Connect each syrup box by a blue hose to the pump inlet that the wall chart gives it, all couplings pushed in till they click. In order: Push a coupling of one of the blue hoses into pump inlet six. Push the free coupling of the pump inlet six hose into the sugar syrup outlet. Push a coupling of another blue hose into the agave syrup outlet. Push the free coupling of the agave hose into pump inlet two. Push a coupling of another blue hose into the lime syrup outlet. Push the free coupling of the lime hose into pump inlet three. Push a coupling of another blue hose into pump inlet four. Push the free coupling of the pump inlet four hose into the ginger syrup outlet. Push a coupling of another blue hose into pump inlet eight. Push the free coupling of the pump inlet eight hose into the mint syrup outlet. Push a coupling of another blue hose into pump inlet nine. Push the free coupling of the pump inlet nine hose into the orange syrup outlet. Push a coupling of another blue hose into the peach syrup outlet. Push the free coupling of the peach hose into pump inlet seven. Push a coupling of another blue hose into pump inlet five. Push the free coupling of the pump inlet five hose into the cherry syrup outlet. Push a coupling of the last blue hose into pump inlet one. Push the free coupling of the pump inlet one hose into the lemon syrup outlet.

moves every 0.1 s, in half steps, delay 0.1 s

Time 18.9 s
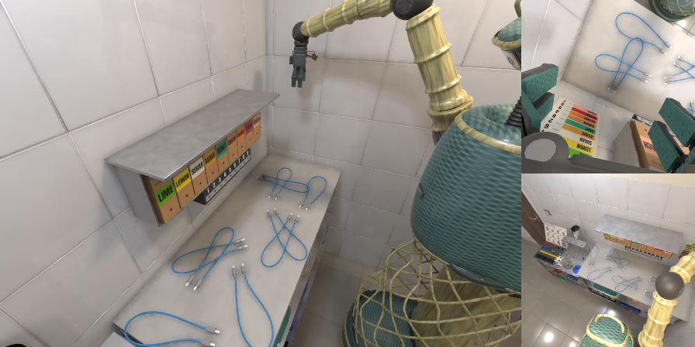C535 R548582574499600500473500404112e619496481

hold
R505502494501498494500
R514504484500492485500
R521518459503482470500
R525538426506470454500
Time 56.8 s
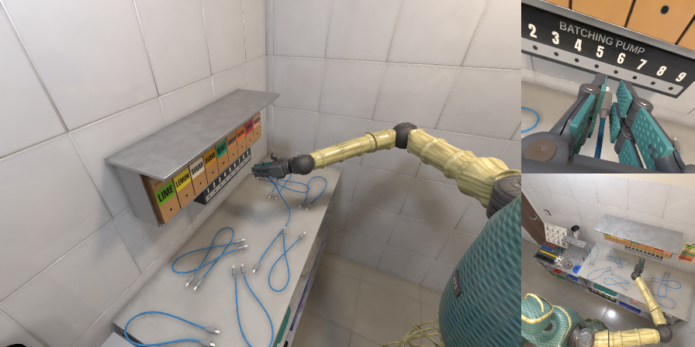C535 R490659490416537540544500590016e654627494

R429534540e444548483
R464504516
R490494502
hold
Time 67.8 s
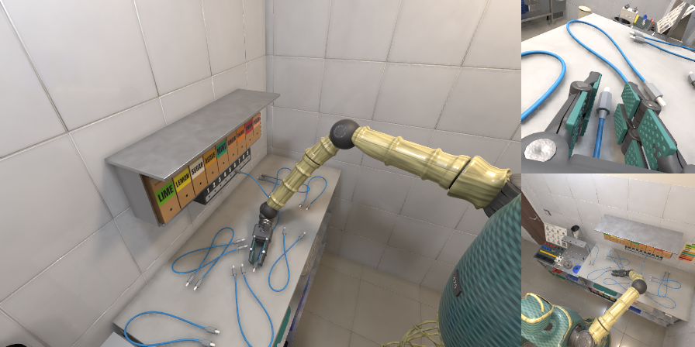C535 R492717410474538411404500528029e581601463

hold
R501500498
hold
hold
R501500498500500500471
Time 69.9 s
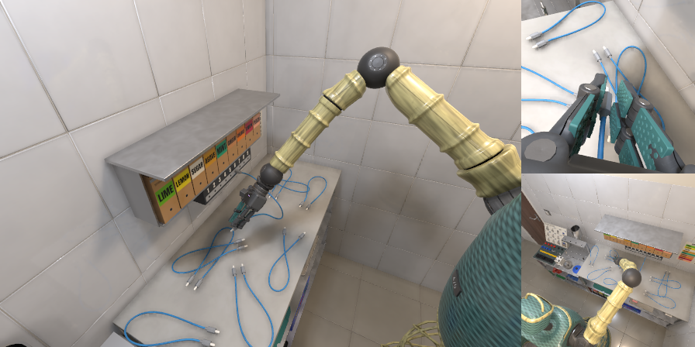C535 R473664420438575478471505596016e590531439

R472418513515552505500e516458470
R474426512515542511500e516478494
R477430507514536517500e522504530
R478432505511532525500e521524549
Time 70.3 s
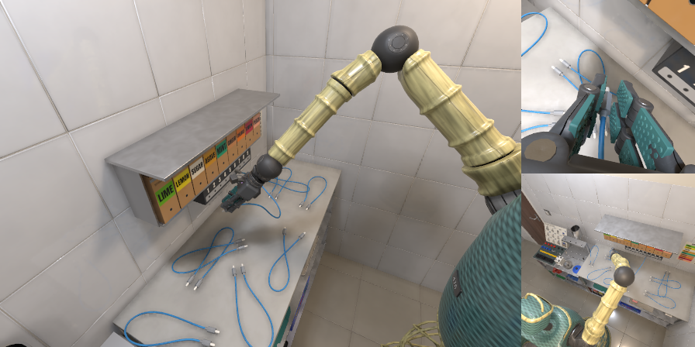C535 R467646423432572510508493599016e594524437

R477438507508530535500e516542560
R474444508506530540500e506552558
R468456512503526541500
R466470513502522538500
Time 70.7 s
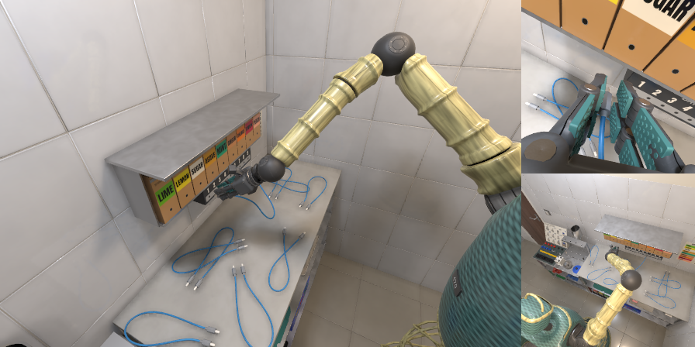C535 R464634425423556529530492595016e596530445

R468484512502516529500
R473494510502512521500
R482500505
R494502499
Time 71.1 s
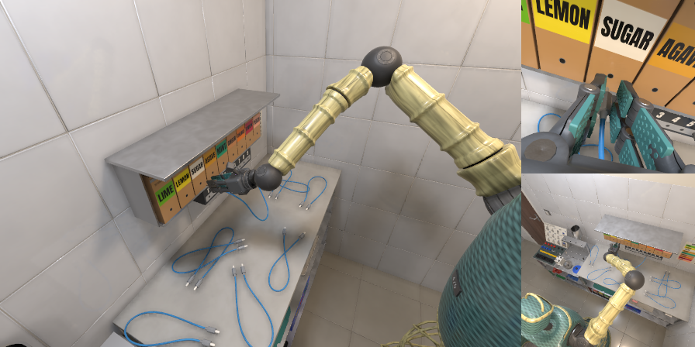C535 R457630428417537541544500590016e592540449

hold
hold
hold
hold
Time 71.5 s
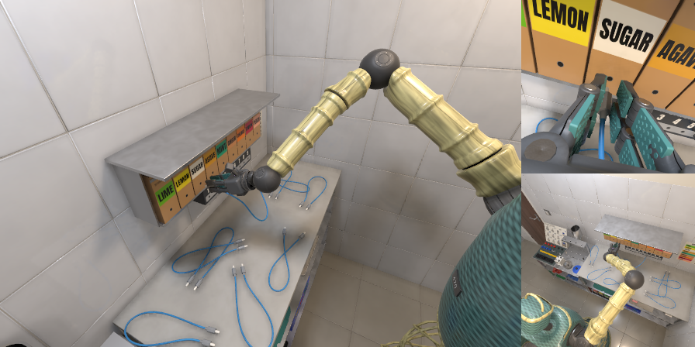C535 R456630428417537541544500590016e592540449

R489498506500504500500
R478496510500508500500
R476498509e484508491
R481500507500502500500
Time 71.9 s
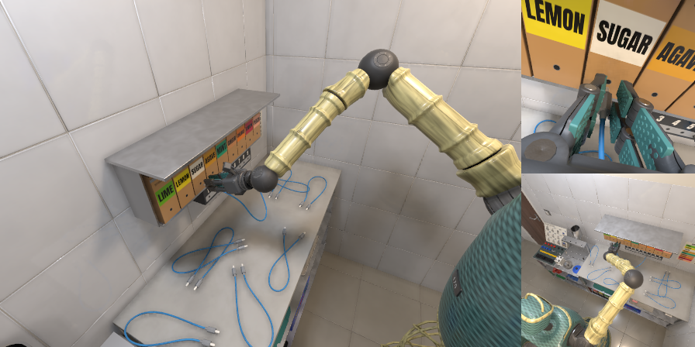C535 R453629429418537544547500588016e589541447

R485498509
R488498508
R491500505
hold
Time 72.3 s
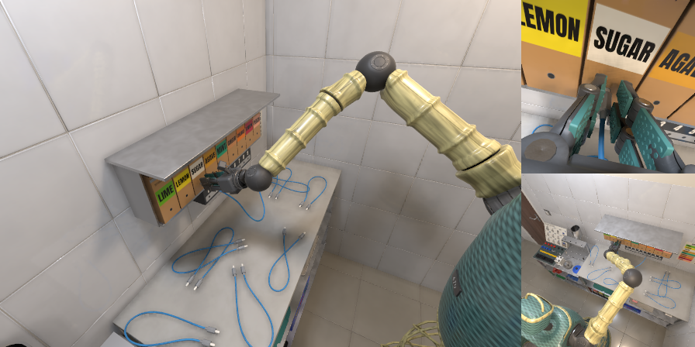C535 R451629431418537544547500588016e588542447

hold
R483500508
R472500513502502501500
R472500513
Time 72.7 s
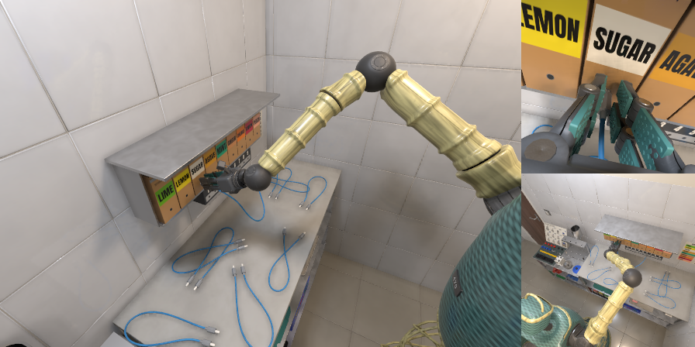C535 R449629431419538544548500588016e587542446

R472500513501500503500
R474500514
R471502515
R471502515
